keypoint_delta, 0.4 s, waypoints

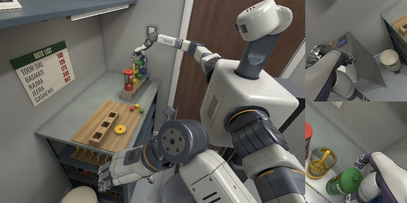R -76 491 1174, 0 100 1, -99 -1 17, 76, tips 15 1 124, 23 92 126, 7 92 125, -10 40 63, -22 40 58. L -34 404 192, 0 100 0, 100 0 -8, 96, tips 15 12 123, 21 -106 124, 4 -106 125, -13 -107 122, -28 -104 102. Base. Camera 1589, 4 61 79, 100 -7 0

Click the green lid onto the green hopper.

R500492499500500502500500502t500499500i500500500m500500500r500500503l500500501 L500500500 B500500500
